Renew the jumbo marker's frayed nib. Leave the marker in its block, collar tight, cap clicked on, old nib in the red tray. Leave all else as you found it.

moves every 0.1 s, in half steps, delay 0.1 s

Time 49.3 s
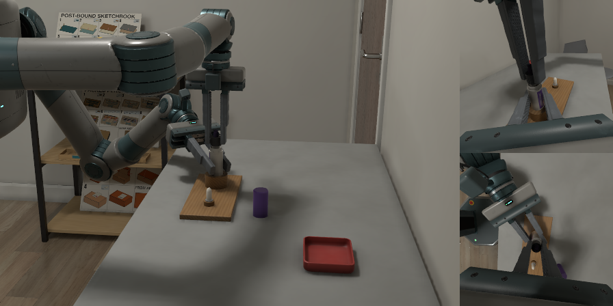C519 R493610591500600500600500491024e464550512 L496624586545534418412500452030e407649679

R498496500500368500500
R498496500500366500500
R498496500500366500500
R498494500500364500500
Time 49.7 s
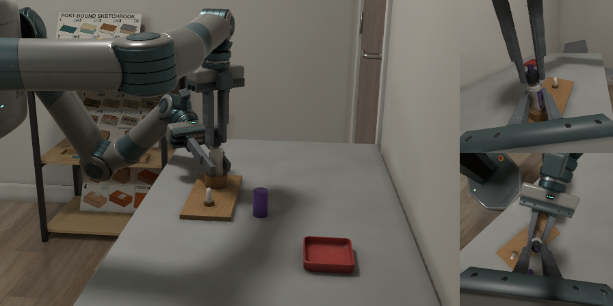C519 R493610591500600500576500565024e464550512 L496624586545534418412500452030e407649679

R498494500500364500500
R498494500500364500500
R498494498500364500500
R498492498500364500500
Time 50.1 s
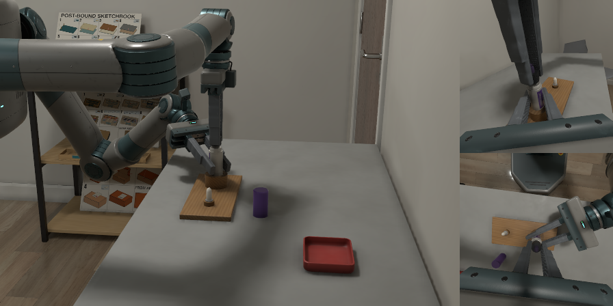C519 R493610591500600500504500600024e464551512 L496624586545534418412500452030e407649679

R498492498500364500500
R498492498500364500500
R498494498500372500500
R498498500500410500500
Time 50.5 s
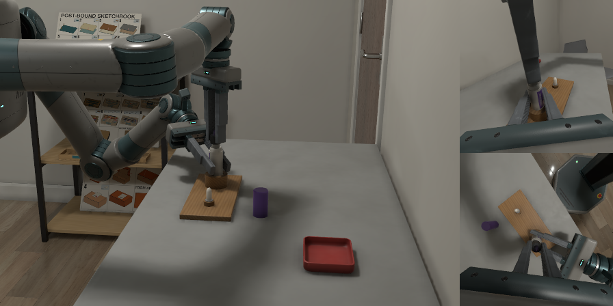C519 R493608591500600500429500571024e464551512 L496624586545534418412500452030e407649679

R498500500500454500500
hold
hold
hold
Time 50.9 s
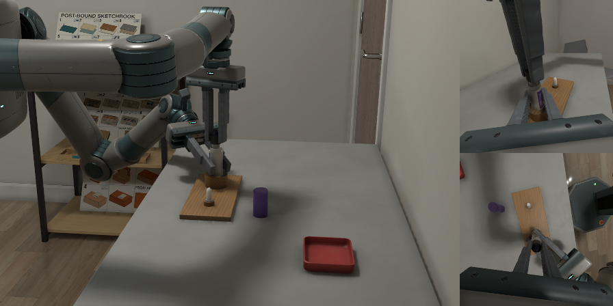C519 R493609591500600500412500547024e464551512 L496624586545534418412500452030e407649679

R498478498
R498458498
R498440498
R500438500500506500500
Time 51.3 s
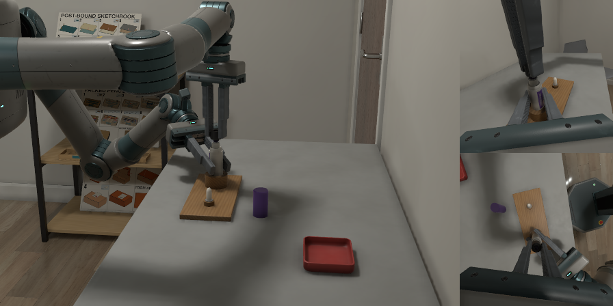C519 R493604591500600500412500547024e464549512 L496624586545534418412500452030e407649679

R507454495500534500500
R517474492500566500500
R527502487500598500500e500494500
R532518484500616500500e500502498
